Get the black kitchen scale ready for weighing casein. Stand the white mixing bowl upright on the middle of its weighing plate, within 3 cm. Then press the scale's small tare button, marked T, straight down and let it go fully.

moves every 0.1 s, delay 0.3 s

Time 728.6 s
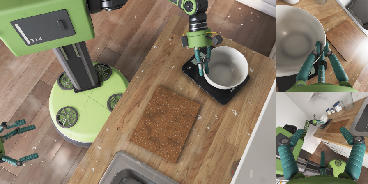C570 R429686289594507532531513406102e347721321 L558725354517556419441440446012e502714449

L500506500
L500506501500500499500
L500506501
L500506501
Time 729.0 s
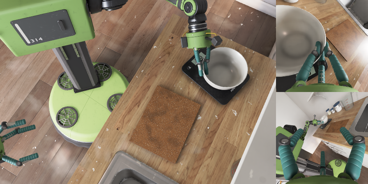C570 R429686289594507532531513406102e347721321 L558726354517555419440440447012e501714449

L500505500
hold
hold
hold
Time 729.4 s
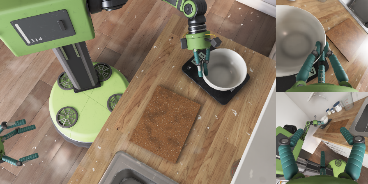C570 R429686289594507532531513406102e347721321 L558728354517555418440440447012e500715448

L501500500500500499500
hold
hold
hold
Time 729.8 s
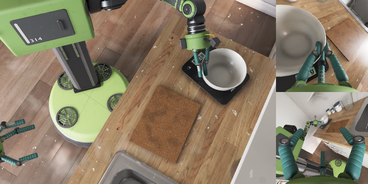C570 R428686289594507532531513406102e347721321 L558728354518555418440441447012e499715448

hold
hold
L500499500
hold
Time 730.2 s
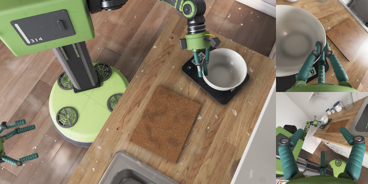C570 R429686289594507532531513406102e347721321 L558728354518555418439441447012e499715448

hold
L500500500500500500530
hold
hold
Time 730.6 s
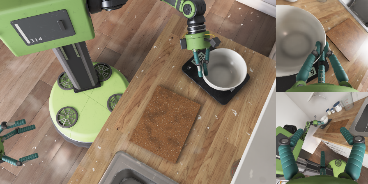C570 R429686289594507532531513406102e347721321 L558728354518555418440441447012e499715448

hold
hold
hold
hold
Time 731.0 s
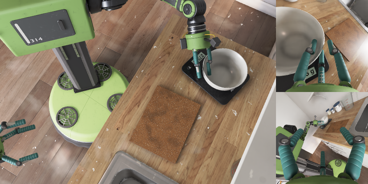C570 R429686289594507532531513406102e347721321 L558728354518555418440441447042e499715448

hold
hold
hold
L500501500500500501500
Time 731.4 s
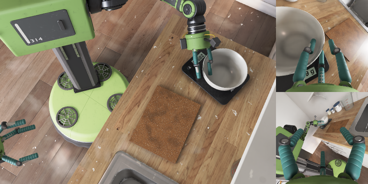C570 R429686289594507532531513406102e347721321 L558728354518555418439441447042e499715448

hold
hold
hold
L499498501
L497493501
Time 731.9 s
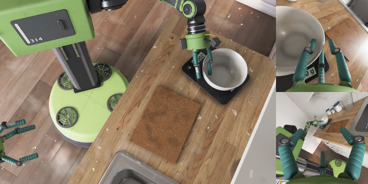C570 R429686289594507532531513406102e347721321 L558729354518555418440440447042e499715448

L493482503501501500500
L489472506501502499474
L481466516503506495500e494496506
L475470526505509492462e483502504
L475492531506511490500e472507503
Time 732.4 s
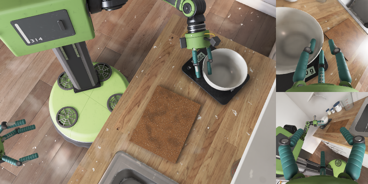C570 R429686289594507532531513406102e347721321 L557727355518555418440440447042e499715449

L481517528506511491500e467507503
L491535518505510492500
L499541508505509493500
L504537502504507494500
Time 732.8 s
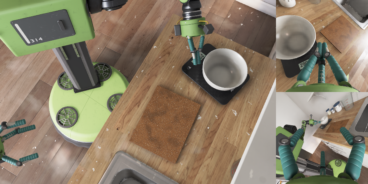C570 R429686289594507532531513406102e347721321 L550717362515558420431448449002e495714451

L504530500504505495500
L503521500502503497500
L502513500501502498500
L501507500
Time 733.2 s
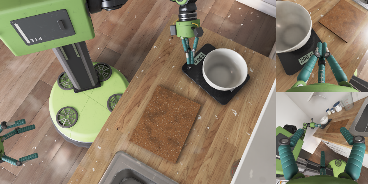C570 R429686289594507532531513406102e347721321 L548729366512561422422457455002e488717450

hold
hold
hold
hold
